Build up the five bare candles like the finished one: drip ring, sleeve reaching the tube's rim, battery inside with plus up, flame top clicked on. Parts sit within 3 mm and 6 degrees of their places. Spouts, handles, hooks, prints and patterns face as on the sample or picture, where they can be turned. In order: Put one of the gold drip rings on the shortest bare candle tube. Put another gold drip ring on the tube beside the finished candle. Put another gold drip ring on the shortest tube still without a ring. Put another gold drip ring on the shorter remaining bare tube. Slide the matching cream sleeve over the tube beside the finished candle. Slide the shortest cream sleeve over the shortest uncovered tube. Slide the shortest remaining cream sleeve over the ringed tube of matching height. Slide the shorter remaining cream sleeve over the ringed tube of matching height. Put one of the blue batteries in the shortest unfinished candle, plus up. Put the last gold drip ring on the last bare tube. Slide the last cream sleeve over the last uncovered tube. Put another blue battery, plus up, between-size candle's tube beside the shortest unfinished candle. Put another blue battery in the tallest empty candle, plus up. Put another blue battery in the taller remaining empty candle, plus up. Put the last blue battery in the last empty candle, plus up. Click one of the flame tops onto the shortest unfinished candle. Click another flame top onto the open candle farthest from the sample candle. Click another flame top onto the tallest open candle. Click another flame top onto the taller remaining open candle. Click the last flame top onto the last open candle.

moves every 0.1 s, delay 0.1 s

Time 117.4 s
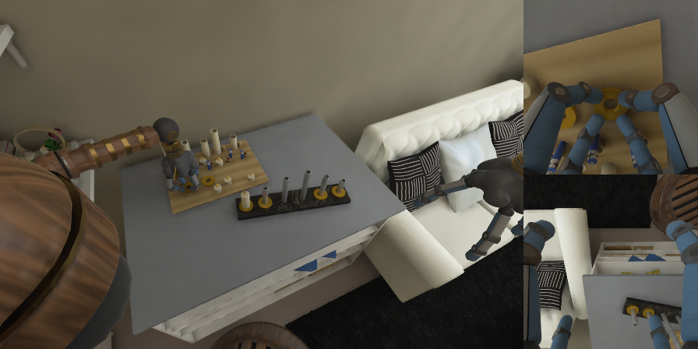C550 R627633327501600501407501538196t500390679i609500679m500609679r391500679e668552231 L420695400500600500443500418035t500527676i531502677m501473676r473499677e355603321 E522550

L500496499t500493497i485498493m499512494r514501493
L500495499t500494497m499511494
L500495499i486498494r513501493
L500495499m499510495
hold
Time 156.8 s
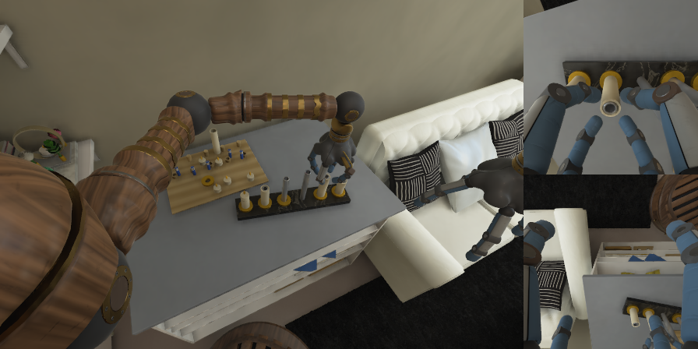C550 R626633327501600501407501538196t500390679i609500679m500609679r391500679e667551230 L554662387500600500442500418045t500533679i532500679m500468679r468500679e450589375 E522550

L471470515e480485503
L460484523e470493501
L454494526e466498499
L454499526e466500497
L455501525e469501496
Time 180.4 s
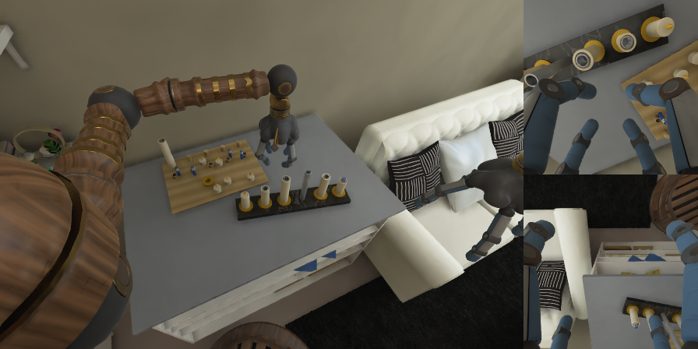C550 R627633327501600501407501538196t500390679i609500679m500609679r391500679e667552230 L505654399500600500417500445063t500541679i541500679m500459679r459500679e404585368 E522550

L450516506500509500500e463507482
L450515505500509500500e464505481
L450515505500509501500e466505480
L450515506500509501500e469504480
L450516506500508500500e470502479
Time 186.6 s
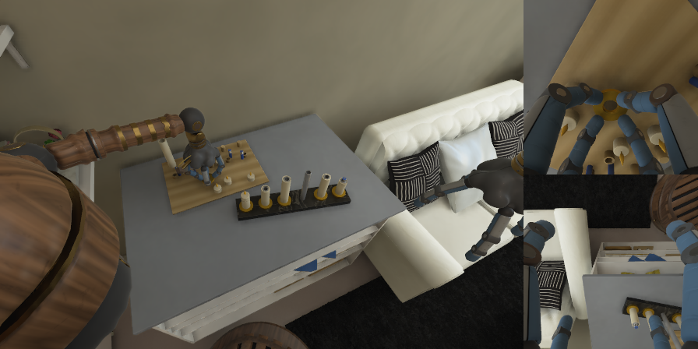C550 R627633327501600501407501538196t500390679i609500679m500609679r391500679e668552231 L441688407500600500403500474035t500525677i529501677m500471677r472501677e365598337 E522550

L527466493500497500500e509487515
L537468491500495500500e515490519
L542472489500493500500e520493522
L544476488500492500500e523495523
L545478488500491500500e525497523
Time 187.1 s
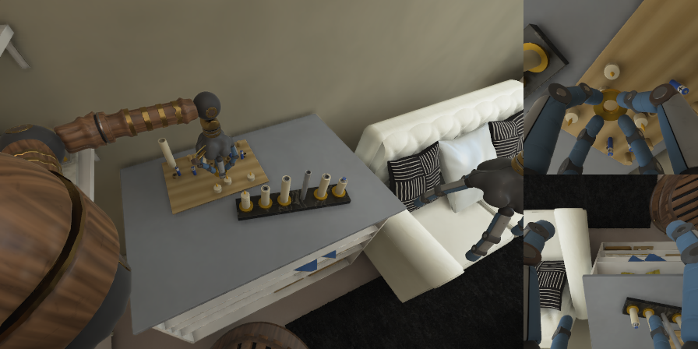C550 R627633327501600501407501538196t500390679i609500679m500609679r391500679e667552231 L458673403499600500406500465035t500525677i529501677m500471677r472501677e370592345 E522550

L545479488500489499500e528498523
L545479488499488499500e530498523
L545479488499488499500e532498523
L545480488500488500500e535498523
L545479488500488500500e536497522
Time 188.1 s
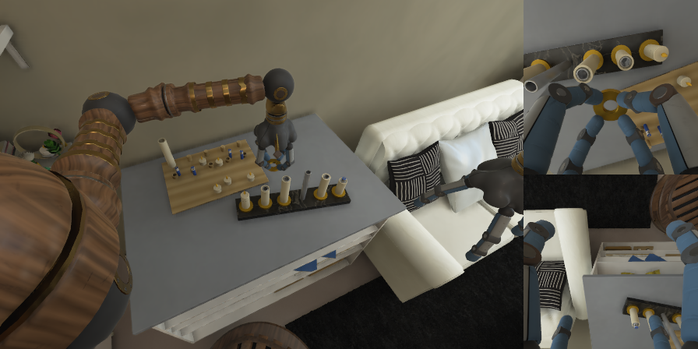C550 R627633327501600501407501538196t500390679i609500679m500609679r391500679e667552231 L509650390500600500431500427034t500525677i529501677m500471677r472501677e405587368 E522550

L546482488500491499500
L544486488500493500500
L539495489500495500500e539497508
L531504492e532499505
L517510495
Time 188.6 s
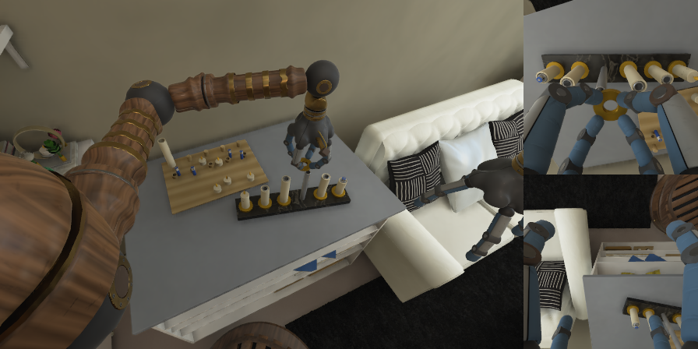C550 R626633327501600501407501538196t500390679i609500679m500609679r391500679e667551230 L535644384499600500442499418034t500525677i529501677m500471677r472501677e432584375 E522550

L505511497
L499507499
hold
hold
hold
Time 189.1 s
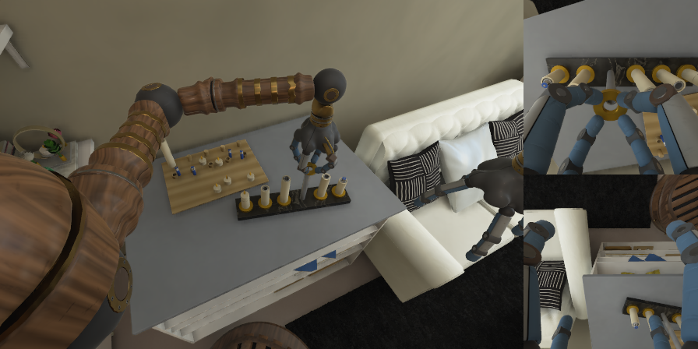C550 R626633327501600501407501538196t500390679i609500679m500609679r391500679e667551230 L537648383500600500442499418034t500525677i529501677m500471677r472501677e433586375 E522550

hold
hold
L497499500
hold
hold
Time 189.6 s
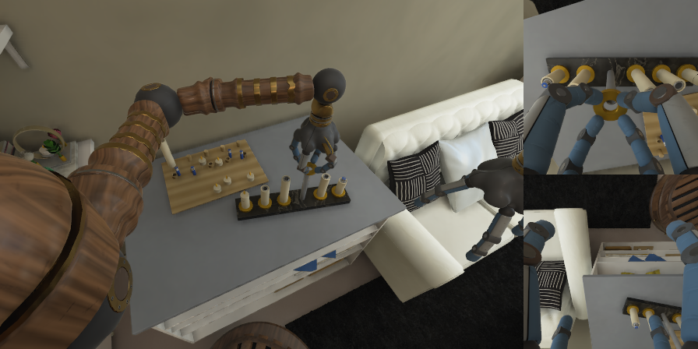C550 R626633327501600501407501538196t500390679i609500679m500609679r391500679e667551230 L537648383500600500442500418034t500525677i529501677m500471677r472501677e433586375 E522550

hold
L498505499
L498510499
L498510500
L498509500
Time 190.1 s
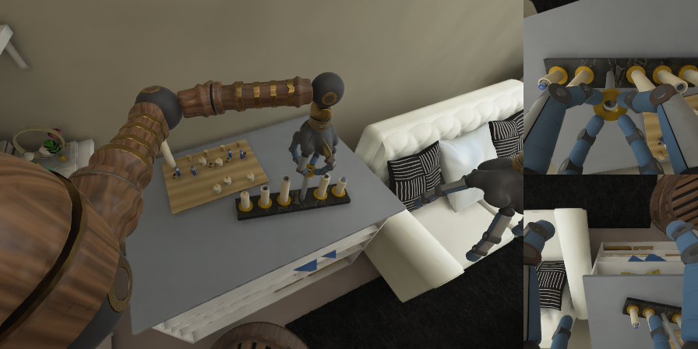C550 R626633327501600501407501538196t500390679i609500679m500609679r391500679e667551230 L536651383500600500442499419034t500525677i529501677m500471677r472501677e433588374 E522550

L499512499
L499518499
L499528499e501513497
L498537499e501517496
L498540500e502520495
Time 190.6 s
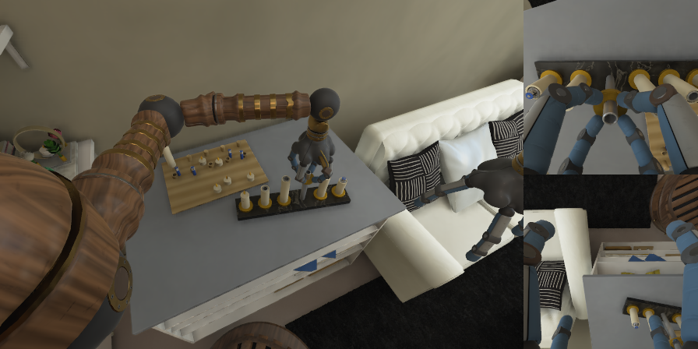C550 R626633327501600501407501538196t500390679i609500679m500609679r391500679e667552230 L536663383500600499442499419034t500525677i529501677m500471677r472501677e433593373 E522550

L499540500e502521494
L499534499e503517495
L498527499t500495497m500510495
L498517499t500499499i494499497m500505497r506499497
L499510499t500508501i503499500m500496500r496499500
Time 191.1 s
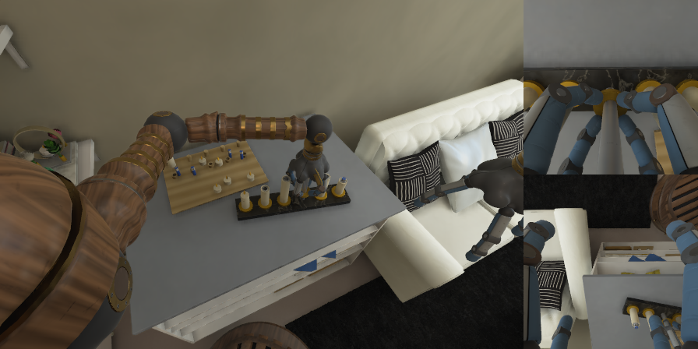C550 R626633327501600501407501538196t500390679i609500679m500609679r391500679e667552230 L536682383499600499442499418035t500525676i529501677m500471677r472501677e433602371 E522550

Lt500513503i510499502m500490502r489499502
Lt500513502i511500502m500488503r488500502
Lt500508501i509500502m500491502r491500502
Li504500501m500496501
L499498499i501500500
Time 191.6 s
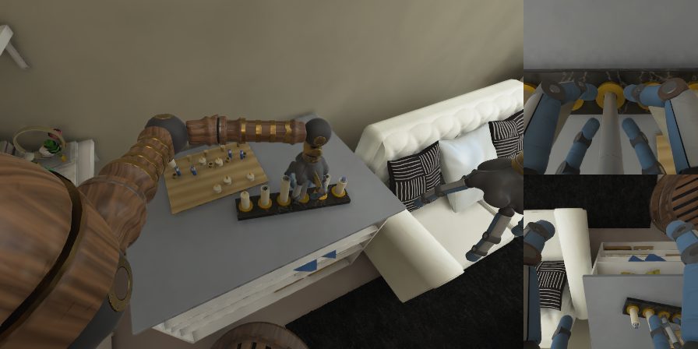C550 R626633327501600501407501538196t500390679i609500679m500609679r391500679e667552230 L536684383500600500442500418060t500540679i540500679m500460679r460500679e433604370 E522550

L499489499
L498478500
L498464500e500482506
L499452499e500477507
L499447499e501474507
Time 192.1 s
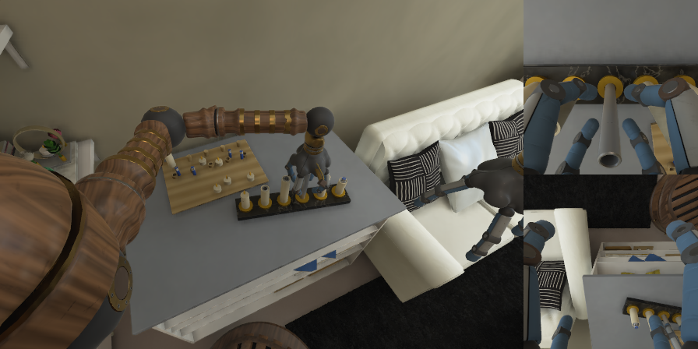C550 R626633327501600501407501538196t500390679i609500679m500609679r391500679e667552230 L536668384500600500442500418060t500540679i540500679m500460679r460500679e432597372 E522550

L496449500500500500500t500498500i497500500m500503500r503500500e499475506
L482457505t500496500i495500500m500505500r505500500e486479503
L466467511t500496500m500505500e472484499
L454479515t500496500i495500500m500505500r505500500e463490495
L449489516t500499500i499500499m500502499r501500499e458496491
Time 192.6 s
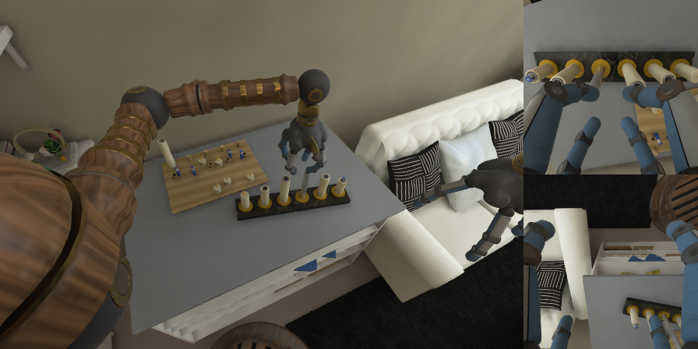C550 R626633327501600501407500538196t500390679i609500679m500609679r391500679e667552231 L523647388500600501442501418051t500536678i535500679m500465679r465500679e420586373 E522550

L448495516t500497499i494500498m500506498r506500498e459498489
L449498516t500499500i499500500m500501500r501500500e460498487
L449499516t500498499i497500499m500503499r503500499e461499485
L449499516t500495498i493500497m500508497r507500497e463499484
L449499516t500490496i486500494m500515494r514500494e465499483
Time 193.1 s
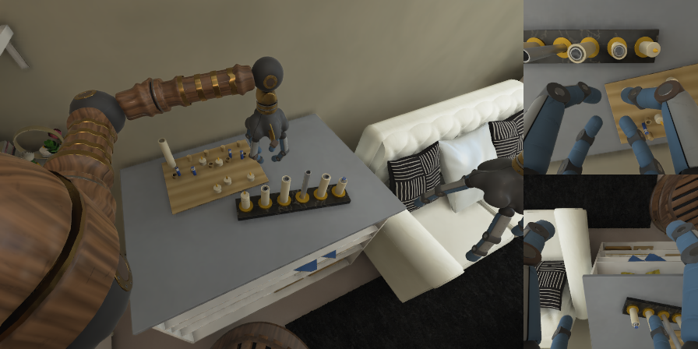C550 R627633327501600501407501538196t500390679i609500679m500609679r391500679e667552230 L495646397501600500442500419043t500532677i530500677m500470677r470500677e396585364 E522550

L449498516m500513494e468498483
L449498516t500504503i507500504m500492504r493500504e469497482
L449499516e472498482
L449499516m500488505e473498481
L449499516e476498482
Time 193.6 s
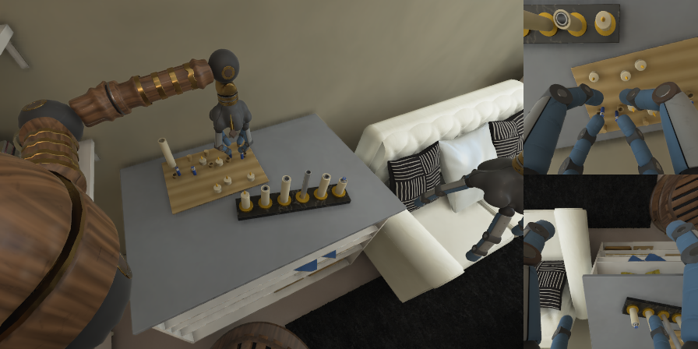C550 R627633327501600501407501538196t500390679i609500679m500609679r391500679e667552230 L470646406501600500442500419042t500532679i530500678m500470678r470500678e381584355 E522550

L449498516e479498483
L450498516e481497484
L450498516e482496484
L449499516e484496485
L449498516e486496486
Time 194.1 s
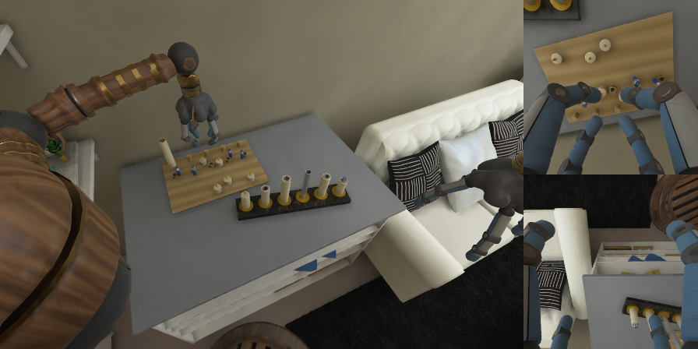C550 R627633327501600501407501538196t500390679i609500679m500609679r391500679e667552231 L438645417501600500442500419046t500533679i532500679m500468679r467500679e365582342 E522550

L450498515e488496488
L450499515e491496491
L450499515e492498491
L451501516e494498493
L452506515e496500495
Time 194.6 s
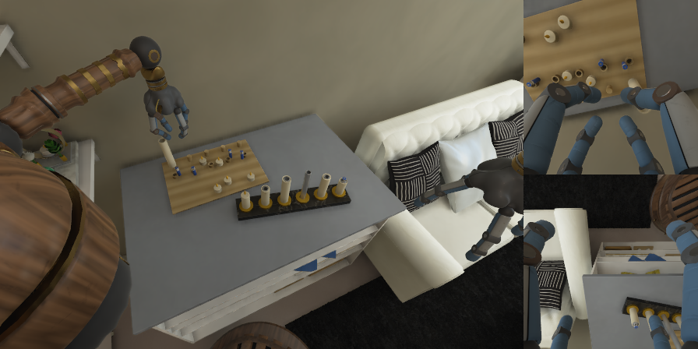C550 R627633327501600501407501538196t500390679i609500679m500609679r391500679e668552231 L410646426501600499442500419046t500533679i532500679m500468679r467500679e359581335 E522550

L460512512e498503497
L470517509e500505499
L483517505
L493513501
L499507499
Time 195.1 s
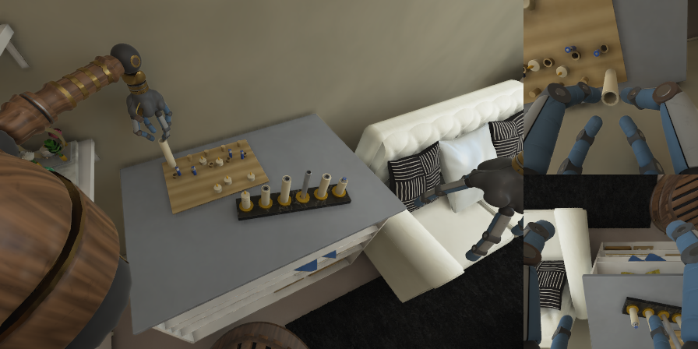C550 R627633327501600501407501538196t500390679i609500679m500609679r391500679e668552231 L396654431500600500442500418046t500533679i532500679m500468679r467500679e358584333 E522550

hold
hold
hold
hold
L502498499
L503498498
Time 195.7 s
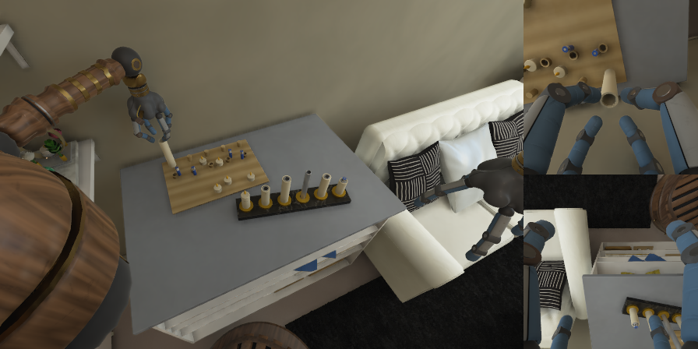C550 R627633327501600501407501538196t500390679i609500679m500609679r391500679e668552231 L395655431500600500442500418046t500533679i532500679m500468679r467500679e358584333 E522550

hold
hold
L501507499
L501517499
L500527499
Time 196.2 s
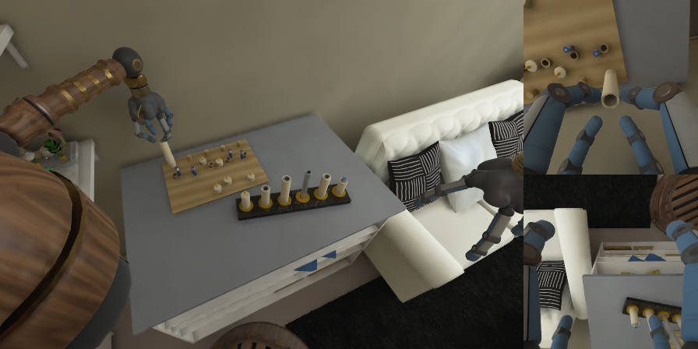C550 R627633327501600501407501538196t500390679i609500679m500609679r391500679e668552231 L396656431500600500442500418046t500533679i532500679m500468679r467500679e358585333 E522550

L500533499e506516503
L501537499e506517501
L500535499e507518502
L500529498e506516501
L500522498t500496500i497500500m500502501r503500500e506512503
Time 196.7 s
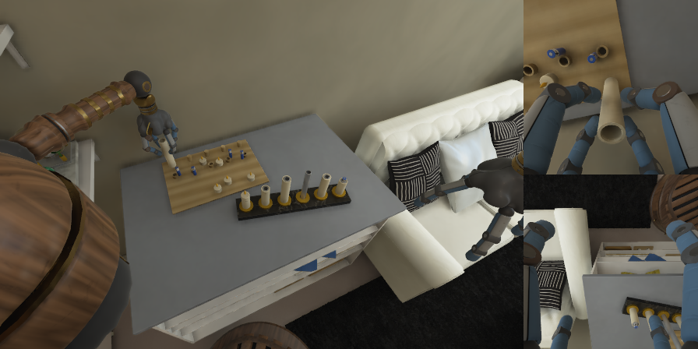C550 R627633327501600501407501538196t500390679i609500679m500609679r391500679e668552231 L396676431500600500442500418046t500533679i532500679m500468679r467500679e361596333 E522550

L501515498t500494500i495500500m500504501r506500500
L500509499t500494500i494500500m500505500
L500504499t500494500i494500500m500506500r506500500
Lt500494500i494500500m500506500r506500500
Lt500494500i494500500m500506500r506500500
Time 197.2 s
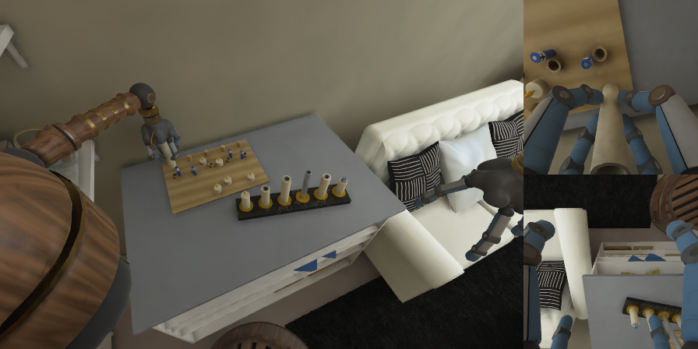C550 R627633327501600501407501538196t500390679i609500679m500609679r391500679e668552231 L396683431500600500442500418035t500526679i527500679m500472679r473500679e362599333 E522550

Li494500499m500506499r506500499
Lt500497499i497500499m500503499r503500499
Lt500493496i491500495m500509495r509500495
Lt500489493i484500491m500516491r515500491
Lt500486492i480500489m500519489r519500489
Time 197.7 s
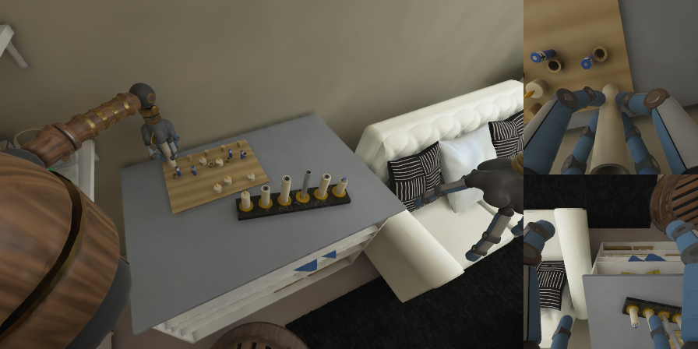C550 R627633327501600501407501538196t500390679i609500679m500609679r391500679e668552231 L396683431500600500442500418027t500523680i524500680m500476680r477500680e362598333 E522550

L501497499t500487493i481500490r518501490
L501490498r517501491
L501480498
L506469497t500491496i487500493m500513494r512501494
L514462495e498482505
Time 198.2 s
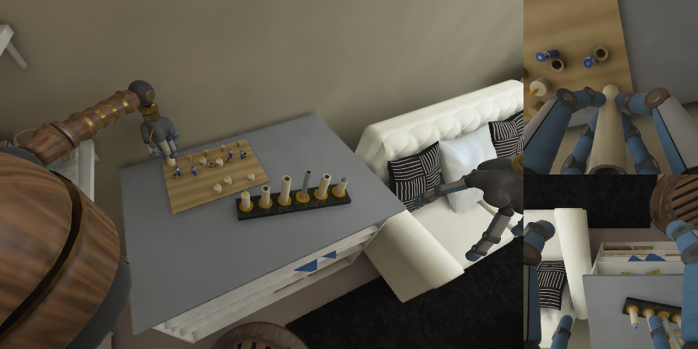C550 R627633327501600501407501538196t500390679i609500679m500609679r391500679e668552231 L397677431500600500442500418025t500522679i523500679m500477679r478500678e361595332 E522550

L527464490i486500493e500483507
L538470486t500489494i484500491m500515492r514501492e503489508
L545478484t500488494i482500491m499517491r516501492e506493510
L547483483t500487493i481500490m499518490r517501491
L548486483
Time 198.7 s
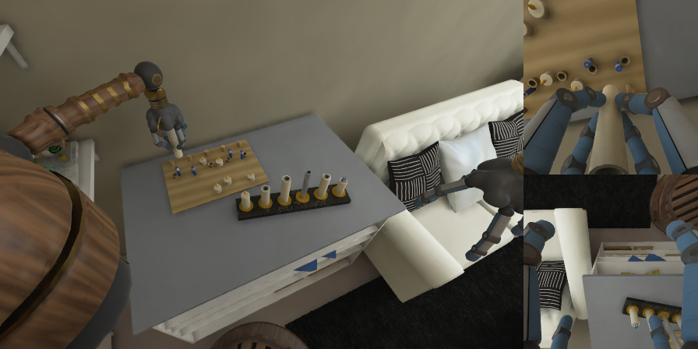C550 R627633327501600501407501538196t500390679i609500679m500609679r391500679e668552231 L413662425500600501442500418025t500522679i523500679m500477679r478500678e360589335 E522550

L549487483e513499515
L548487483e514498516
L548487483e516497518
L548488483e518498519
L548487483e520499520
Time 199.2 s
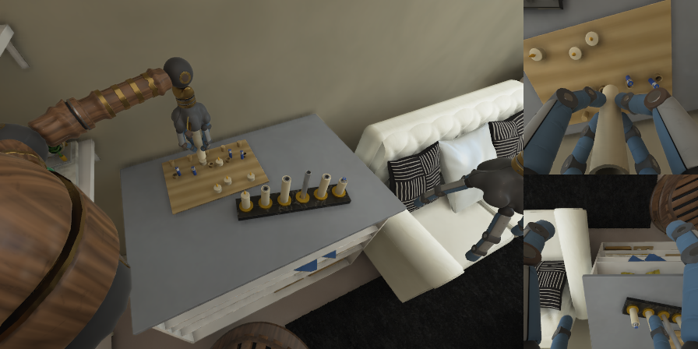C550 R627633327501600501407501538196t500390679i609500679m500609679r391500679e668552231 L439655416500600500442500418025t500522679i523500679m500477679r478500678e366588342 E522550

L548487482e523500521
L548488482e524499521
L548488483e526497522
L548487483e529496523
L548487483e530497522
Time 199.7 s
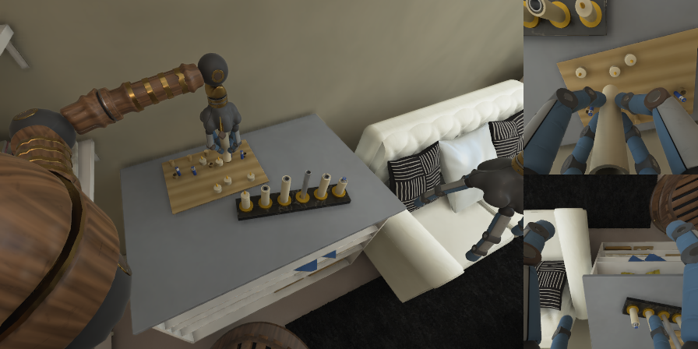C550 R627633327501600501407501538196t500390679i609500679m500609679r391500679e667552231 L466648407500600500442500418025t500522679i523500679m500477679r478500678e378587352 E522550

L547488483e533497522
L547488483e534496521
L547487483e538496521
L547487483e539495520
L547488483e539495518
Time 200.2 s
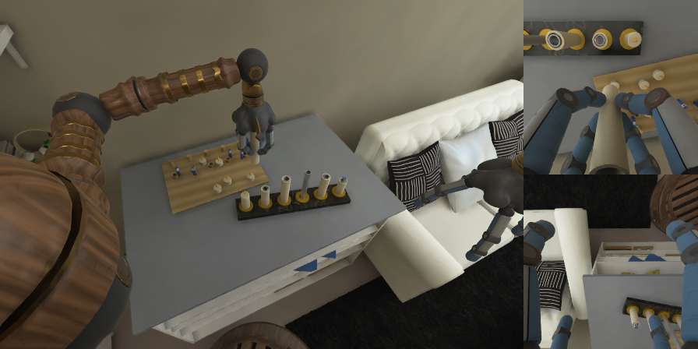C550 R627633327501600501407501538196t500390679i609500679m500609679r391500679e667552231 L496641397499600500442500418025t500522679i523500679m500477679r478500678e400583366 E522550

L547487483e542494517
L547487483e542495515
L547489483e543495513
L546491483e543495511
L541494485e542495509
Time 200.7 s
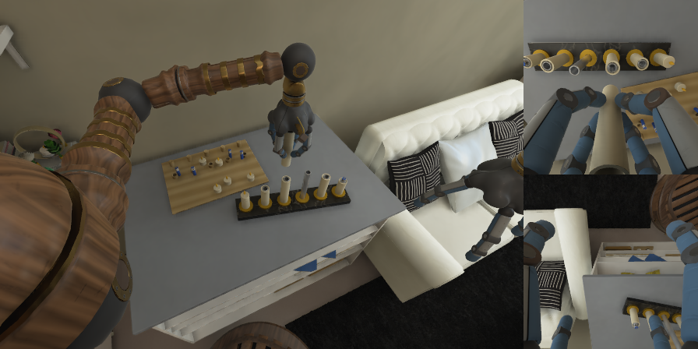C550 R626633327501600501407501538196t500390679i609500679m500609679r391500679e667552230 L523635388499600500442500418025t500522679i523500679m500477679r478500678e423580374 E522550

L534498487
L521503491
L510506495
L502504498
hold
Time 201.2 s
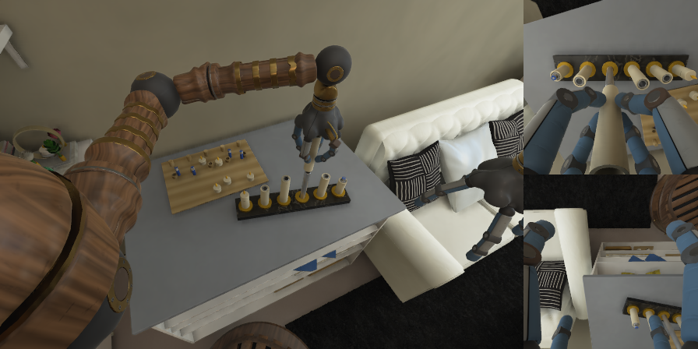C550 R626633327501600501407501538196t500390679i609500679m500609679r391500679e666551230 L536635383499600500442500418025t500522679i523500679m500477679r478500678e433579376 E522550

Li481499490m500517491r517502491
Lt500491495i487499493m500512494r511502494
hold
hold
hold
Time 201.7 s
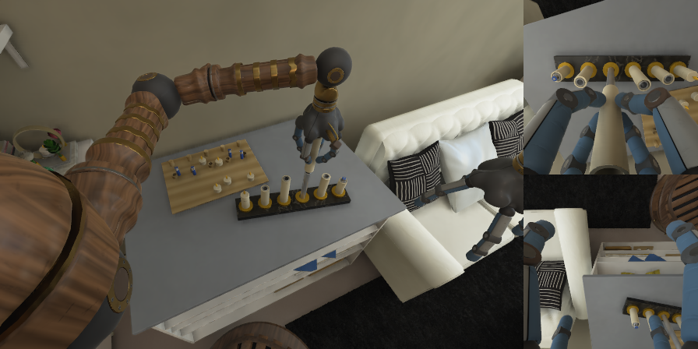C550 R626633327501600501407501538196t500390679i609500679m500609679r391500679e667551230 L537636383500600500442500418026t500522679i523500679m500477679r478500678e433580376 E522550

L497500500
hold
hold
hold
L499503499
L499508500
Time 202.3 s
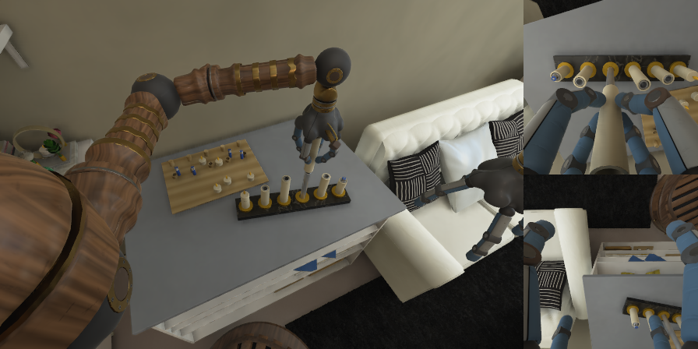C550 R626633327501600501407501538196t500390679i609500679m500609679r391500679e667551230 L536636383500600500442500418026t500522679i523500679m500477679r478500678e433580376 E522550

L498509500
L498508499
L498511499
L499515499
L499524499e501511498
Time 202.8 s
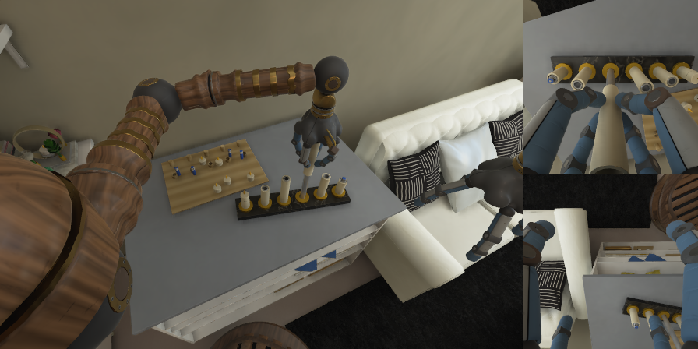C550 R626633327501600501407501538196t500390679i609500679m500609679r391500679e667551230 L536642383500600500442500418026t500522679i523500679m500477679r478500678e433583375 E522550

L498533499e500515497
L498538499t500490495i486500493m500513494r513501494e500520496
L498539499t500489495i484500492m500515493r514501494e500523495
L498538500t500487494i482500491m500517492r516501493e501521495
L499536499t500487493i481500490m500518491r517501491e502519495
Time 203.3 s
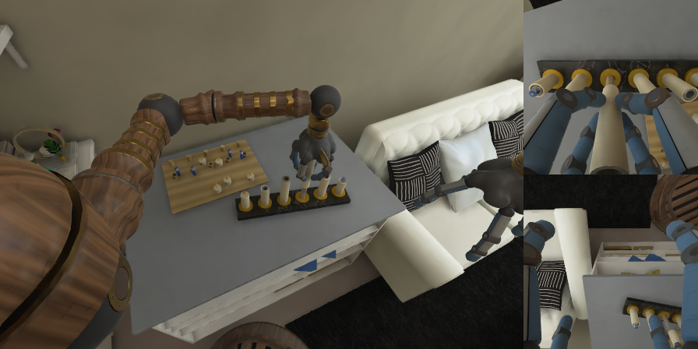C550 R626633327501600501407501538196t500390679i609500679m500609679r391500679e667552230 L536661383500600500442500418026t500522679i523500679m500477679r477500679e432593373 E522550

L499530499e502515496
L498523499t500490495i486500493m500513493r513501493
L498515499t500497499i495500498m500505498r504500498
L499509500t500501500i501500500m500499500r499500500
L499504499t500501500i501500500m500499500r499500500
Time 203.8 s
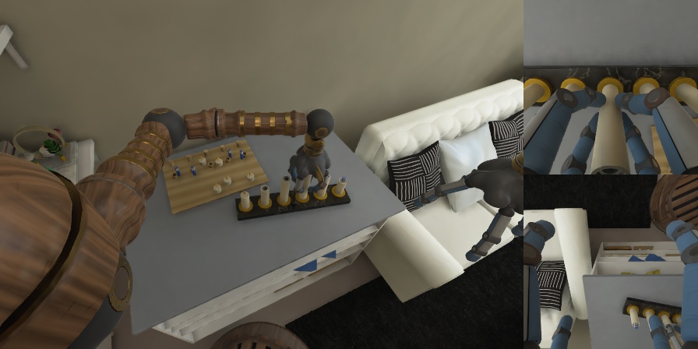C550 R626633327501600501407501538196t500390679i609500679m500609679r391500679e667552230 L536676383500600500442500418026t500522679i523500679m500477679r477500679e432601371 E522550

Lt500502500i502500500m500498500r498500500
Lt500502500i502500500m500498500r498500500
Lt500506499i505500499m500495499r494500499
Lt500507500i506500500m500494500r493500500
L499496500t500502500i502500500m500498500r498500500
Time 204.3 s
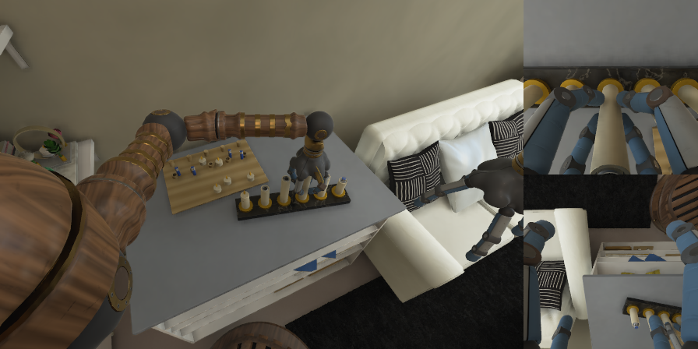C550 R626633327501600501407501538196t500390679i609500679m500609679r391500679e667552230 L536677383500600500442500418033t500526679i526500679m500473679r474500679e433601371 E522550

L499487500t500504500i504500500m500496500r496500500
L498476499i503500500
L498462499r497500500e501480506
L498452500e502475507
L496450502e500475506
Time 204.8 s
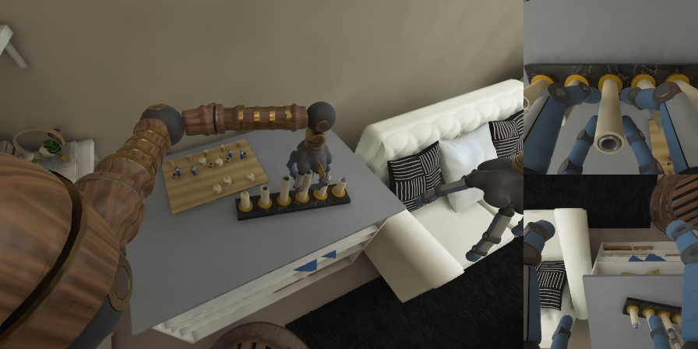C550 R626633327501600501407501538196t500390679i609500679m500609679r391500679e667552230 L536667383500600500442500418045t500533679i532500679m500468679r468500679e432596372 E522550

L490456508t500496500i496500500m500504500r504500500e495478504
L477473520t500495500i495500500r505500500e484485501
L465491530499501500500t500495500i495500500m500505500r505500500e476492498
L460503534499502500500t500495500i494500500m500505500r505500500
L461509535500503500500t500495500m500505500r505500500
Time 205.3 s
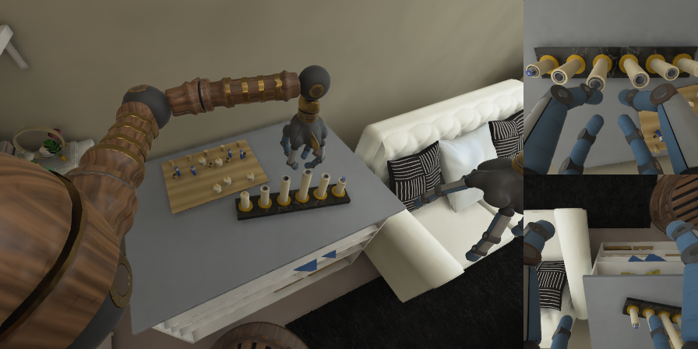C550 R626633327501600501407501538196t500390679i609500679m500609679r391500679e667551231 L525649394500600500441500419036t500528679i528500679m500472679r472500679e421586373 E522550

L462513534501503500500t500497499i495500498m500504498r505500498
L462514532501503500500t500499500i499500500m500501500r501500500e480502494
L462514532500503500500i499500500m500501500r501500500e482502494
L463513533500503500500e484503494
L463514533501503501500t500499500e487502495
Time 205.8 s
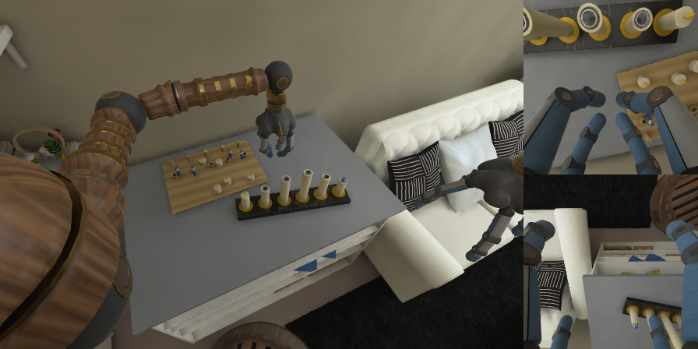C550 R627633327501600501407501538196t500390679i609500679m500609679r391500679e667552230 L504657413501600499436500423029t500524679i524500679m500476679r476500679e408589369 E522550

L462514533501502501500e490502496
L463514533501502500500e492505496
L463515532501502500500e493505496
L465518531501502500500e496505497
L467522528501502500500e499507498
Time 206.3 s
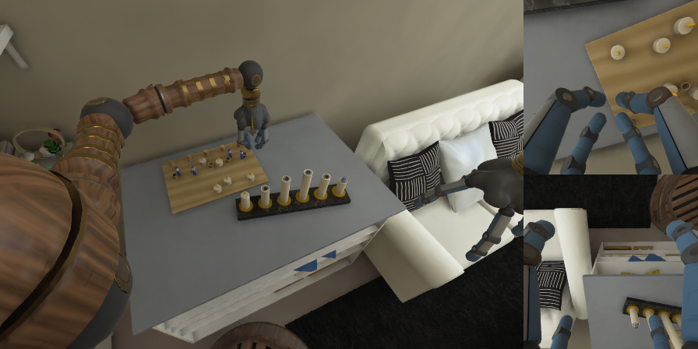C550 R627633327501600501407501538196t500390679i609500679m500609679r391500679e667552230 L484666432500600499433499426028t500523679i523500679m500476679r477500679e402591366 E522550

L474525522
L483524515
L492519507
L497512501
L499505499
